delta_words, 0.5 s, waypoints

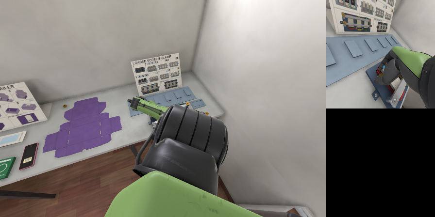R -97 746 546, -1 100 0, 66 1 76, 21, tips 12 20 125, 15 69 125, 6 44 74, -10 41 66. Base. Head -68 53. Camera 816, 0 79 61, 100 0 0

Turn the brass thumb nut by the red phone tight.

R left 2 near 37 tipnear 1 tipleft 1 close 4t503504500i500499500m500500500r500500500 B500500501 E501500
